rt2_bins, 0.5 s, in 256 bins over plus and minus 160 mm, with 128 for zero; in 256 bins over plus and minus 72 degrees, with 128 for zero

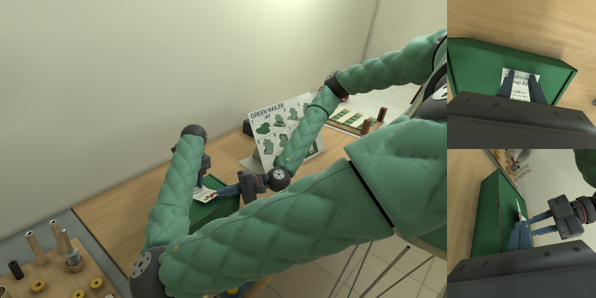R 617 7 102, 72 67 -18, 30 -7 95, 0. L 718 22 90, 0 0 -100, -20 -98 0, 30. Base. Camera 179 661 770, 47 -71 -53, -83 -56 2

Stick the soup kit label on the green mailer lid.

0 121 128 128 128 128 128 218 128 128 127 128 128 128 186 128 128 128
